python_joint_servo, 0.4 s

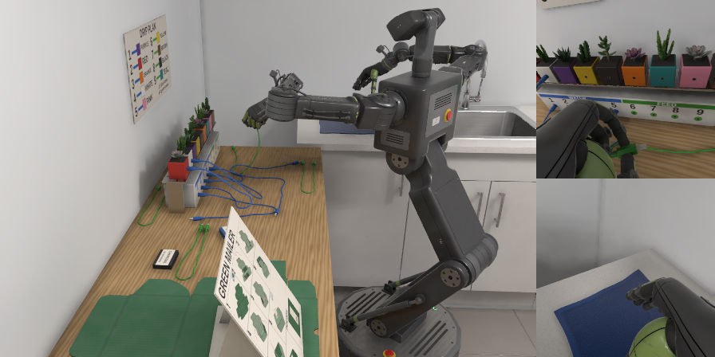R joints -3 99 14 127 -97 54 -111, 430 -299 199, 11 41 -91, 96 -27 0, 96, tips 15 -12 123, 21 106 124, 4 106 125, -13 107 122, -28 104 102. L joints 107 60 -103 120 55 -95 137, 507 309 160, 41 -15 -90, -33 -94 0, 1, tips 18 -34 106, 20 -56 107, 7 -45 63, -10 -43 56, -22 -42 51. Torso joints 435. Base. Camera -769 1580 764, 63 -66 -41, -73 -69 -1
right.servo_j([-0.047, 1.733, 0.243, 2.219, -1.694, 0.945, -1.931])
right.gripper.move(0.096)
right.move_thumb(0.015, -0.012, 0.123)
right.move_index(0.021, 0.106, 0.124)
right.move_middle(0.004, 0.106, 0.125)
right.move_ring(-0.013, 0.107, 0.122)
right.move_little(-0.028, 0.104, 0.102)
left.servo_j([1.866, 1.047, -1.796, 2.091, 0.957, -1.650, 2.400])
left.gripper.move(0.001)
left.move_thumb(0.018, -0.034, 0.106)
left.move_index(0.020, -0.056, 0.107)
left.move_middle(0.007, -0.045, 0.063)
left.move_ring(-0.010, -0.043, 0.056)
left.move_little(-0.022, -0.042, 0.051)
torso.move(0.435)
base.move(0.000, 0.000, 0.000)

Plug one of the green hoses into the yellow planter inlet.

right.servo_j([-0.050, 1.740, 0.246, 2.216, -1.688, 0.942, -1.931])
left.servo_j([1.894, 1.216, -1.778, 2.094, 1.019, -1.773, 2.513])
left.gripper.move(0.000)
left.move_thumb(0.019, -0.044, 0.101)
left.move_index(0.021, -0.046, 0.102)
left.move_ring(-0.010, -0.042, 0.057)
left.move_little(-0.021, -0.042, 0.051)
torso.move(0.434)
